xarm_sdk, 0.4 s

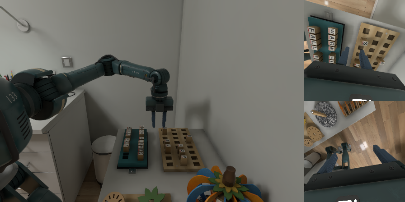R 373 -361 290, 0 0 -100, 0 -100 0, 110. L 449 388 65, 1 -1 -100, 97 26 1, 32. Base. Camera 564 -266 432, -20 91 -36, 97 22 1
right.set_servo_cartesian([372.8, -360.6, 290.0, -180.0, 0.0, 0.0])
right.set_gripper_position(850)
left.set_servo_cartesian([449.0, 388.4, 65.0, 179.6, 0.7, 104.9])
left.set_gripper_position(246)
base.move(0.0, 0.0, 0.0)

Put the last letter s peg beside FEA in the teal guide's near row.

right.set_servo_cartesian([372.8, -360.7, 289.9, -180.0, 0.0, 0.0])
left.set_servo_cartesian([470.1, 416.6, 54.8, 179.6, 0.7, 104.9])
